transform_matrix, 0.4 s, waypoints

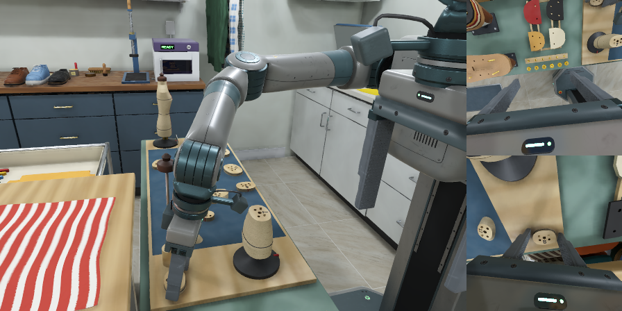R 704 87 28, 16 -6 -99, 36 93 0, 68. L 474 352 298, 0 0 -100, 0 -100 0, 128. Base. Camera 741 579 509, -25 -88 -40, -96 26 3
right matrix: -0.920 0.359 0.160 0.704 0.353 0.933 -0.062 0.087 -0.172 0.000 -0.985 0.028; gripper: 0.068
left matrix: 1.000 0.001 -0.002 0.474 0.001 -1.000 0.000 0.352 -0.002 0.000 -1.000 0.298; gripper: 0.128
base: 0.000 0.000 0.000

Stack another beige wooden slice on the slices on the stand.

right matrix: -0.923 0.351 0.160 0.704 0.345 0.936 -0.061 0.087 -0.171 -0.001 -0.985 0.026; gripper: 0.053
left matrix: 1.000 0.001 -0.002 0.474 0.001 -1.000 0.001 0.353 -0.002 -0.001 -1.000 0.298
